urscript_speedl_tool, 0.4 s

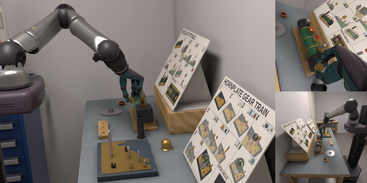R -53 444 1475, 0 100 -1, 67 1 74, 19, tips 15 29 124, 24 64 125, 6 63 125, -10 42 56, -22 41 51. Base. Camera 584, -2 27 96, 100 6 0

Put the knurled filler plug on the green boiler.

speedl(in_tool([-0.056, 0.086, 0.003, -0.01, 0.01, -0.47]), a=5)
rq_move(242)
set_thumb([0.000, 0.000, 0.000])
set_index([0.000, 0.000, 0.000])
set_middle([0.000, 0.000, 0.000])
set_ring([0.000, 0.000, 0.000])
set_little([0.000, 0.000, 0.000])
set_base([0.000, 0.000, 0.000])
